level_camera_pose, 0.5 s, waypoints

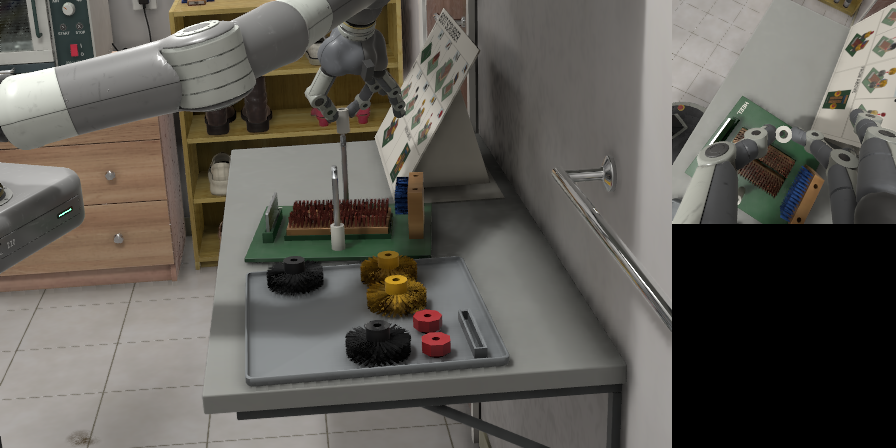R -14 489 1880, -16 86 48, 91 -7 42, 15, tips 0 -21 175, 30 95 177, 0 17 177, -30 96 176. Camera 690, -2 35 94, 100 5 0
R497622720484586548591493542015t500500500i500500500m500500500r500500500

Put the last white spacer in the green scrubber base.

R497625720484586548591493542000t500514494m500480492
